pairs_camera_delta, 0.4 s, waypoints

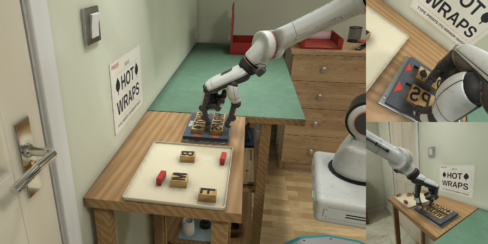R 116 -4 1197, -3 92 40, -98 -11 18, 26, tips 22 33 177, 22 100 178, 9 62 104, -14 58 92, -30 56 83. Base. Camera 1320, -1 -92 -39

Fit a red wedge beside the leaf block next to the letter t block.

position x=+0 y=-10 z=-2 rotation rx=+0.1 ry=+0.1 rz=-0.1 grip=+1 thumb thumb_x=+0 thumb_y=+0 thumb_z=+0 index index_x=+0 index_y=-1 index_z=+0 middle middle_x=+0 middle_y=+0 middle_z=+2 ring ring_x=+0 ring_y=-1 ring_z=+1 little little_x=+0 little_y=-1 little_z=+2 | base forward=+0 left=+0 turn_left=+0.0
